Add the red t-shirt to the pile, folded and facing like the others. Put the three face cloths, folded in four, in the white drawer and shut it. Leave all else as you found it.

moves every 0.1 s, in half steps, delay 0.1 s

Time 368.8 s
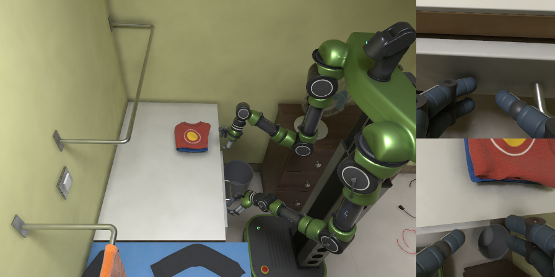C547 R533789519467589532498465594041t500470645i512528646m488528646e628763494 L542841447428570493498507600019t500519646i512483646m488482647e633762375

hold
L498498502
hold
hold
hold
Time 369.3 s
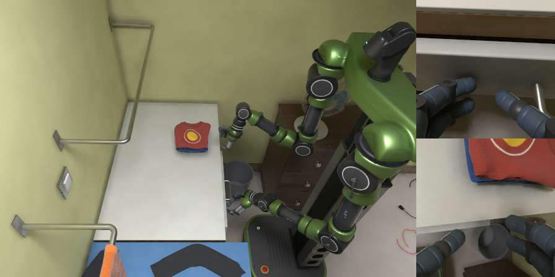C547 R532789519467589532498465594041t500470645i512528646m488528646e628763494 L542841447428569493498507600019t500519646i512482646m488482647e633762375

L496498500i500492503
L494498500
L490498499
L488500499
L486500499
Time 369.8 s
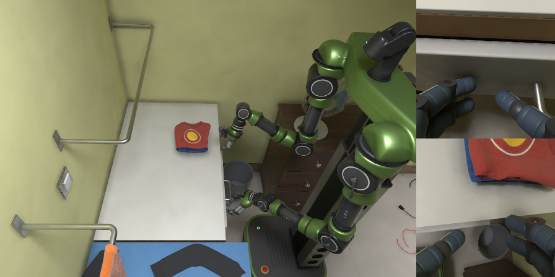C547 R533789519467589532498465594041t500470645i512528646m488528646e628763494 L541841447428569493498507600019t500519646i512482646m488482647e633762376

L488500501
L488500501
L488498501
L486498501
L486500501
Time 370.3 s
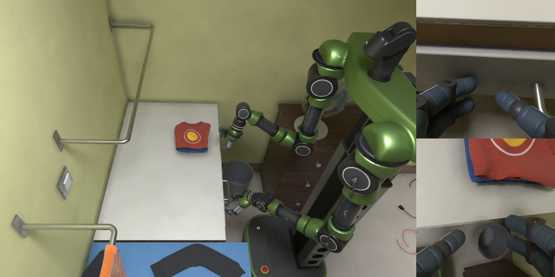C547 R533789519467589532498465594041t500470645i512528646m488528646e628763494 L539841447428569493498507600019t500519646i512482646m488482647e632762377

L486500501
L486500501
L488498501
L488500499
L488500499
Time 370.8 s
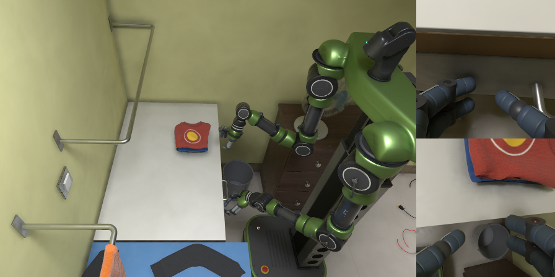C547 R533789519467589532498465594041t500470645i512528646m488528646e628763494 L537841447428569493498507600020t500519646i512482647m488482647e632762378

L486500499
L486500501i500491503
L486500501
L488500501
L488500499
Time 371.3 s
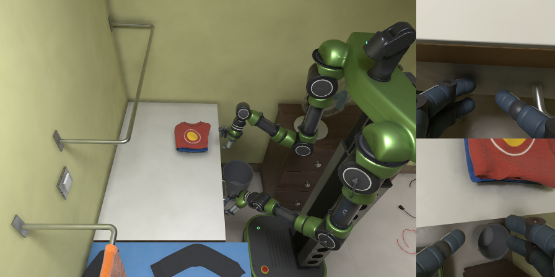C547 R533789519467589532498465594041t500470645i512528646m488528646e628763494 L535841447428569493498507600020t500519646i512482647m488482647e631762379

L488500499
L488500499
L488498501
hold
L488498503i500490503
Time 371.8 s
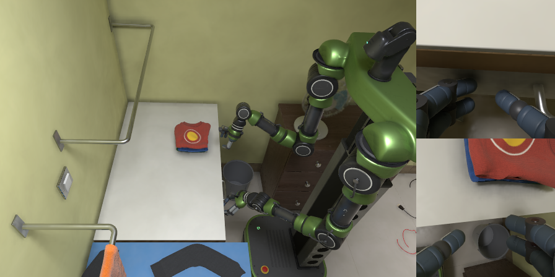C547 R533789519466589532498465594041t500470645i512528646m488528646e628763494 L534841447428569493497508600019t500519646i512483646m488482647e631762380

hold
L488498503502502502500
Li500489504
hold
Li500488504
hold
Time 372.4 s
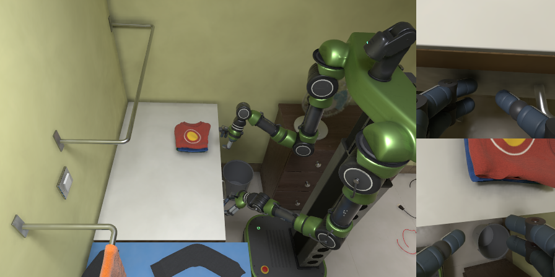C547 R533789519466589532498465594041t500470645i512528646m488528646e628763494 L534841446428569493498507600019t500519646i512483646m488482647e631762380

Rt500496500i500505500m500505500 L490498505t500504500i500483504m500496500
R500500500t500487500i500513500m500513500 L494496504t500513500i500473503m500488500
Rt500479500i500521500m500521500 L498496504500500500500t500520500i500461501m500480500
R504500502t500475500i500525500m500525500 L508494501500500498500t500525500i500450498m500475500
R506498502t500474500i500526500m500526500 L516492501t500526499i500443491m500473499
R508498503502500500500t500477500i500522500m500523500 L528490498502502496500t500527499i500446484m500472499
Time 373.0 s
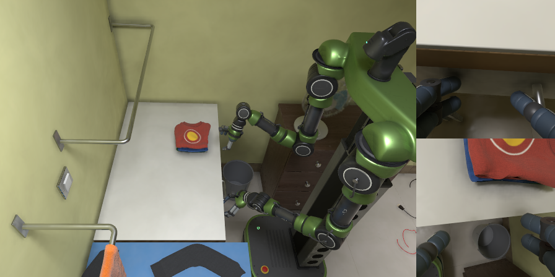C547 R533789520467589532498466594081t500450646i512548647m488548647e629763494 L535840447428569493497507600060t500538646i512458647m488464647e631762379

R508496505i500514500 L538488499502502494500t500533499i500478496m500475500
R511496507t500491499i500510499m500509499 L542486501502500494500t500536496i500502505m500480500
R511496509502500500500 L540484503502500494500t500536492i500514510
R511498509t500498500 L540482505501502492500t500535488i500512507
R509498511502500502500i500501500m500501500 L536478506503502490500t500534486m500499500
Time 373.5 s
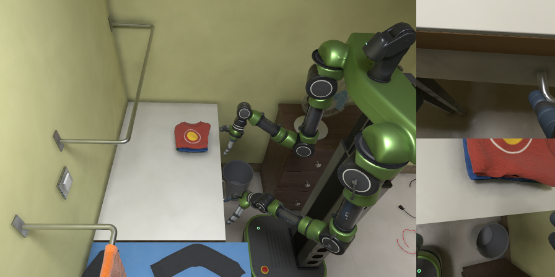C547 R534789520467588533498464593126t500426645i512573646m488573647e629762493 L541839444431572493497507600116t500557652i512419643m488427647e635762375

R509498511504498502500 L536480498501502488500t500515492
R509496509 L533478486501500488500t500494502
R509496507 L531476480501500490500t500488506
R511496507504500502500 L530476476503500490500
R511496507 L529474478503500490500t500495502
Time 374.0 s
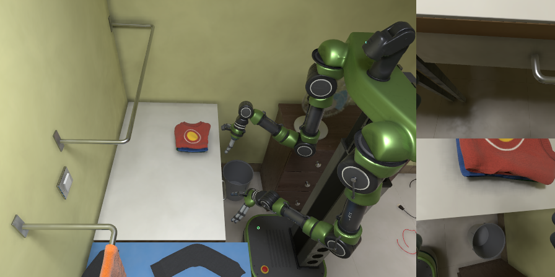C547 R536789523466587534497463593126t500425645i512574646m488574646e631762493 L548834444436577494498506600126t500580643i512425647m488426647e639760370

R509496509504500502500 L529474478503500490500t500498501
R509496509 L527474478501500488500
R507496510504500502500 L524474476501500488500
R507496508 L520472477503498490500
R507496508504500502500 L520474475503498490500
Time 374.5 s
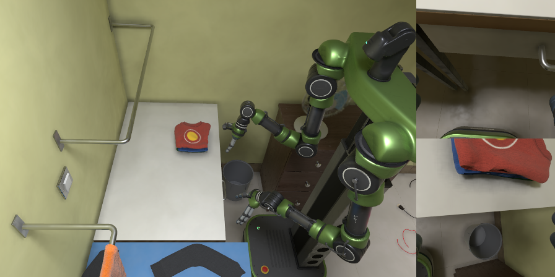C547 R537788524465586536497460592126t500425645i512574646m488574647e632762492 L553829440442582496498504600126t500575646i512425647m488426647e644758366

R509496507 L518472477503500490500
R509498509504500500500 L518474475501500490500
R509498509 L516472477501500490500
R509498509504500502500 L514472475501500490500
R509498509 L514470475501500490500
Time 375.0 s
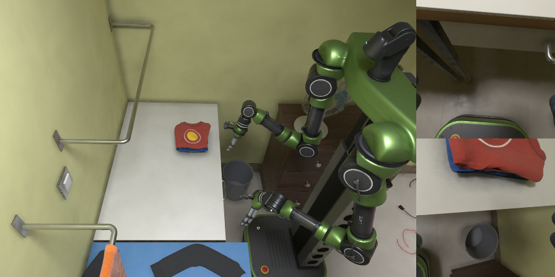C547 R539787526465585539498458591126t500425645i512574646m488574647e634762492 L557824434449586497498502600126t500575646i512425647m488426647e651756364

R509498507504498502500 L514470473503500490500
R507498508 L514470473503500490500
R507498508 L512470473501500490500
R507498508502500502500 L508470475501500490500
R505498508 L506474478501500492500
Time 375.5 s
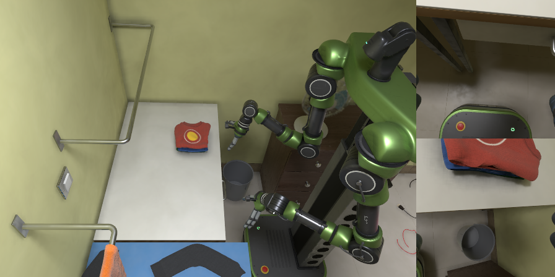C547 R540787528464584540497456590126t500425645i512574646m488574647e635762491 L560818429455589499498500600126t500575646i512425647m488426647e656755365

R504498506 L505478482502500494500
R502498504502500500500 L505484486502500496500
L503490490500500496500
hold
hold
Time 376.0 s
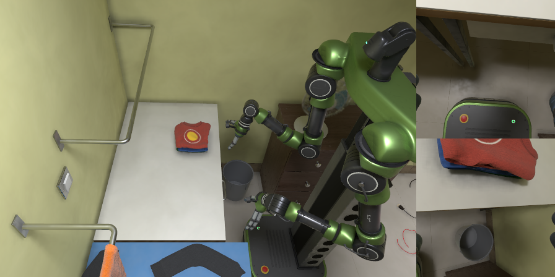C547 R540787529463584541498455589126t500425645i512574646m488574647e635762490 L561814426459591500498500600126t500575646i512425647m488426647e659754367

R502500502
hold
hold
hold
hold
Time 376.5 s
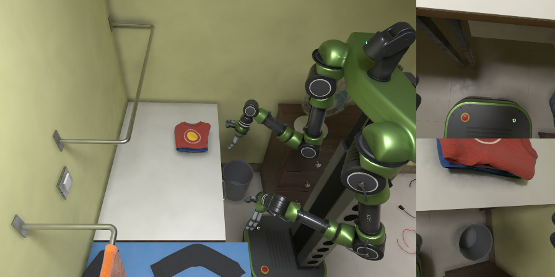C547 R541787529463583541497455589126t500425645i512574646m488574647e635762490 L561814425460591499498500600126t500575646i512425647m488426647e659754367

hold
hold
hold
hold
hold
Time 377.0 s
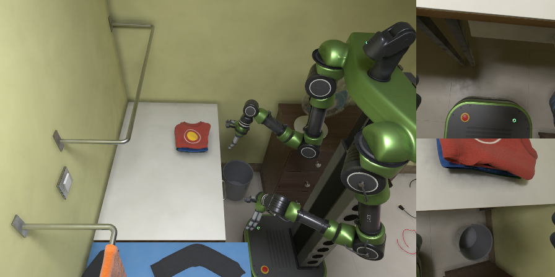C547 R541787529463583541497455589126t500425645i512574646m488574647e635762490 L561814425460591499498500600126t500575646i512425647m488426647e659754367

done
